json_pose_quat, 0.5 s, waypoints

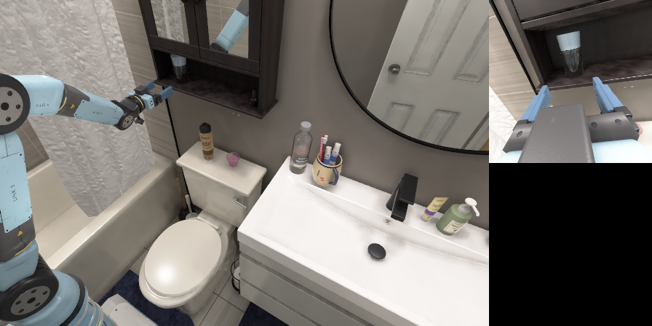R 892 135 27, 100 6 -2, 6 -100 0, 84. Camera 221 -654 566, 61 36 -70, 51 -86 0
{"arm": {"position": [0.892, 0.135, 0.027], "rotation": [0.020, -0.713, -0.023, -0.701], "gripper": 0.084}}

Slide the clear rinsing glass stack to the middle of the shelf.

{"arm": {"position": [0.900, 0.136, 0.027], "rotation": [0.022, -0.709, -0.023, -0.704]}}
